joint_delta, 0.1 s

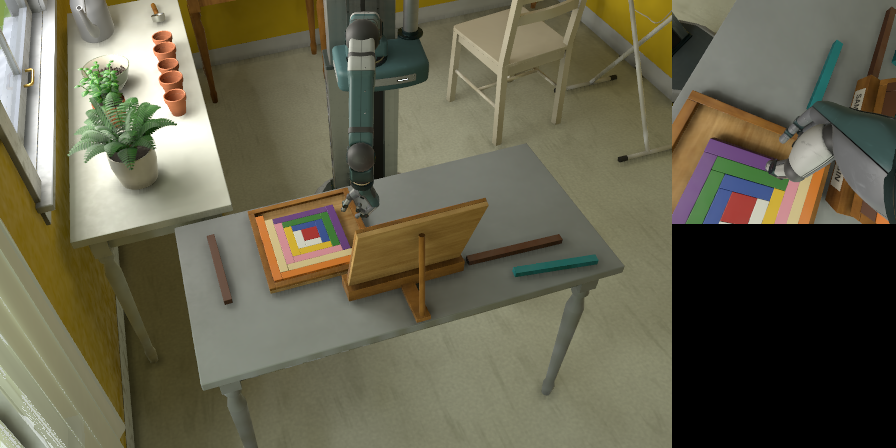R joints 10 58 66 60 -91, 637 -136 854, -15 -58 -80, 9 80 -60, 19, tips 15 23 124, 15 71 125, 7 43 74. Torso joints 620. Base. Camera 1994 -272 2216, -69 4 -72, 12 99 -5

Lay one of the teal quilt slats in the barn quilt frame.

R451450585376744499t500501500i500500500m500500499 B500500500
